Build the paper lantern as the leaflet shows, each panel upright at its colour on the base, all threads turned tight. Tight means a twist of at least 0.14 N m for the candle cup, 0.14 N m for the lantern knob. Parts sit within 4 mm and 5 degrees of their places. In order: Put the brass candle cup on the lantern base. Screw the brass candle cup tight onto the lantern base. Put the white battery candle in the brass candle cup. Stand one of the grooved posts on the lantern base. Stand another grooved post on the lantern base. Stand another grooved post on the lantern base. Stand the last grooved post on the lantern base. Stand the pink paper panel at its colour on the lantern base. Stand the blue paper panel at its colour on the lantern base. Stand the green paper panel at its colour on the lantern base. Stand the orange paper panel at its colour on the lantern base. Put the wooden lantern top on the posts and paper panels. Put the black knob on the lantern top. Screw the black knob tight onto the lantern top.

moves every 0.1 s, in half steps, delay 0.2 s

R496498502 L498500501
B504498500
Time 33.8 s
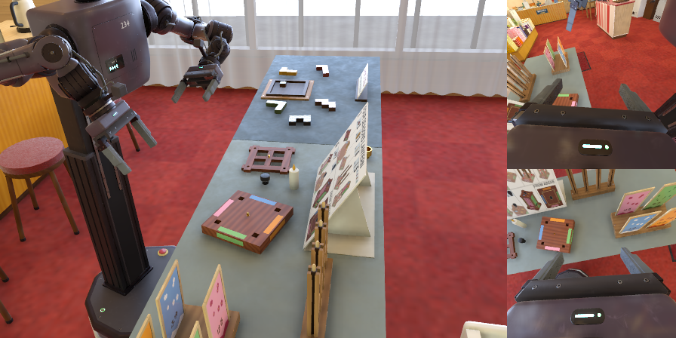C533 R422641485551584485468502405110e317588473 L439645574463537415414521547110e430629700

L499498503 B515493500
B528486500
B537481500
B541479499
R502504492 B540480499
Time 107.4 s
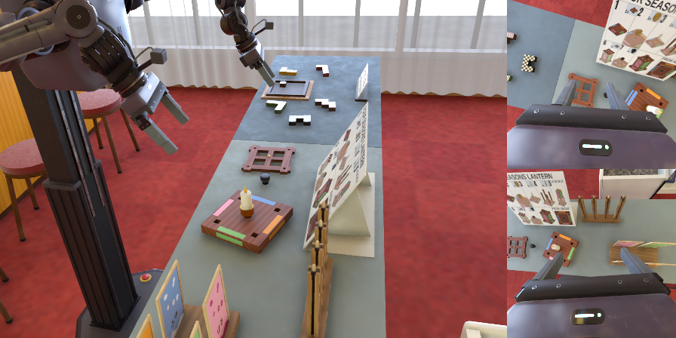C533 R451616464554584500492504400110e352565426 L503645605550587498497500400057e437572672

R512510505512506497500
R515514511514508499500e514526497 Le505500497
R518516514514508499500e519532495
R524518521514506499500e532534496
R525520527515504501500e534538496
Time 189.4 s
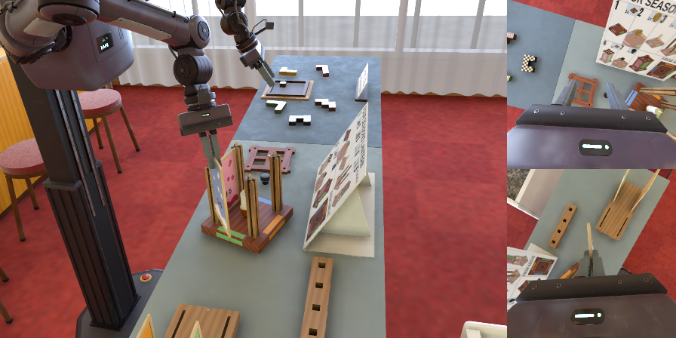C533 R468639473517590459408501462004e417540451 L503645605550587498497500400057e437571672

R522442591500474500500e508448568
R522446591500472500500e510466557
R522450591502472500500e507466562
R525456595502472500500e503464571
R525464597500470500500e507476570
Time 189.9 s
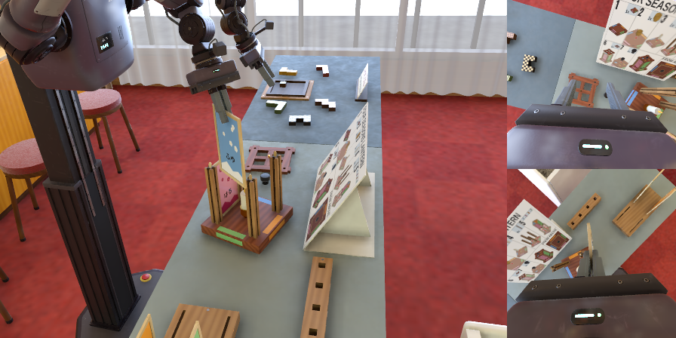C533 R475624499527590464420500440004e420525469 L503645605550587498497500400057e437571672

R529474602500468500500e515492564
R533486601500468500500e521504563
R533502595502472500500e526514564
R531516587502478500500
R524528564502488500500e532534548
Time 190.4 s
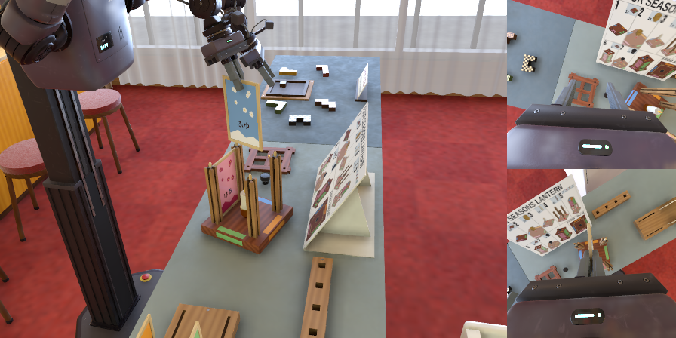C533 R483617526535590473441499420004e422519488 L503646605550587498497500400057e437571672

R516534539e529536534
R508526517500498498500e519526520
R501516504
R496508499
hold
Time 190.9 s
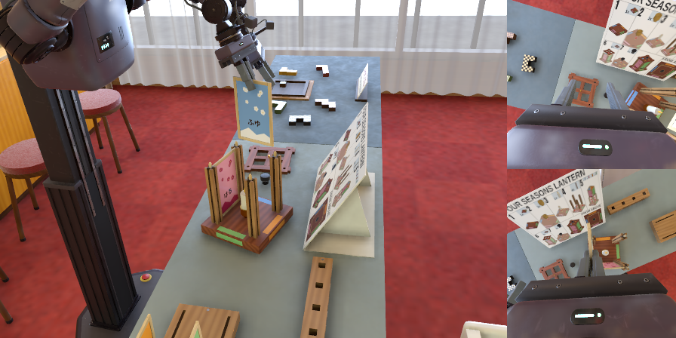C533 R489624539537590477448500415004e429526499 L503646605550587498497500400057e437571672

hold
hold
hold
hold
R497498495
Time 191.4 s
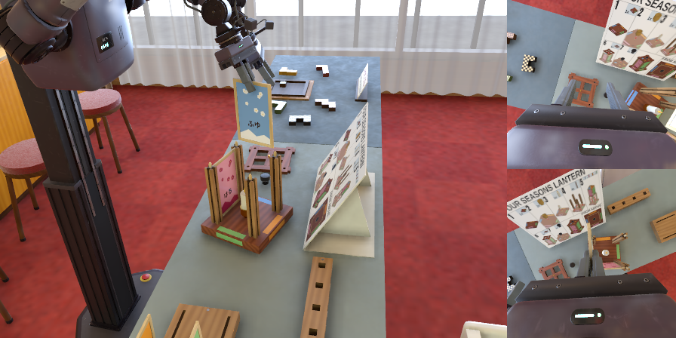C533 R489625540538590477447500415004e430527499 L503646605550587498497500400057e437571672

hold
hold
R495498497
hold
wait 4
R496502499502500500500
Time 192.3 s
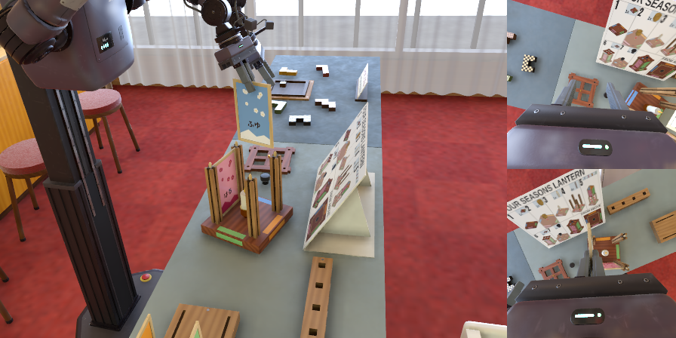C533 R489625539538590477447500415004e430527499 L503646605550587498497500400057e437571672

R496506499
R496510499
R496512499
R498514499
R498514499
R496514499
